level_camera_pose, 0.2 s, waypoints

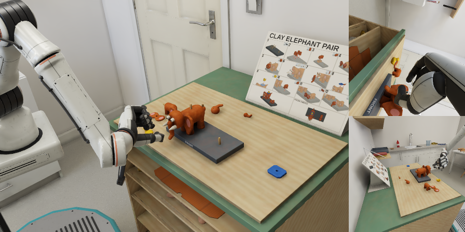R -125 620 951, 72 36 59, -62 -3 78, 4, tips 38 52 158, 24 95 161, 9 61 112, -14 56 96, -30 55 85. Base. Camera 730, -6 52 85, 99 11 0
R469655488572536559438497578004t500500500i500500500m500500500r500500500l500500500 B500500500

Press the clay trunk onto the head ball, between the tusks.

R469655488572536559438498578038t544593449i511597489m497651539r490642550l475613542
